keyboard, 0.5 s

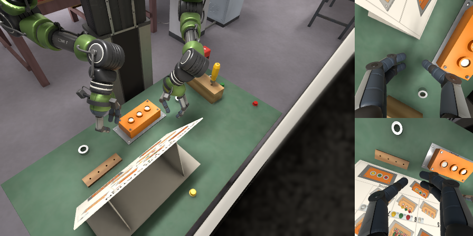R -192 572 403, 0 100 0, 29 0 96, 24, tips 0 -21 145, 12 20 147, -12 20 147. L 22 650 530, 3 97 -24, -90 13 42, 32, tips 0 25 146, 12 -24 147, -12 -24 146. Base. Camera 1604, 5 79 61, 100 -6 0

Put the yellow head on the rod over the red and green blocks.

R> w1 L> d101 s93 k9 q5 j5
